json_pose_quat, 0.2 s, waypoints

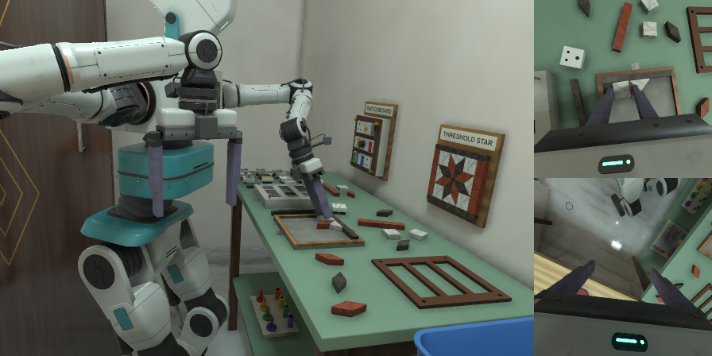R 300 -331 181, 0 0 -100, 63 78 0, 128. L 473 134 41, 43 5 -90, 50 -85 19, 45. Base. Camera 594 -890 392, -27 93 -25, 95 30 6
{"right": {"position": [0.300, -0.331, 0.181], "rotation": [0.001, 0.333, 0.943, -0.001], "gripper": 0.128}, "left": {"position": [0.473, 0.134, 0.041], "rotation": [0.037, 0.936, 0.276, 0.216], "gripper": 0.045}, "base": [0.000, 0.000, 0.000]}

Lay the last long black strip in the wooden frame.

{"right": {"position": [0.300, -0.330, 0.181]}, "left": {"position": [0.466, 0.139, 0.058], "rotation": [0.036, 0.938, 0.281, 0.201], "gripper": 0.025}}
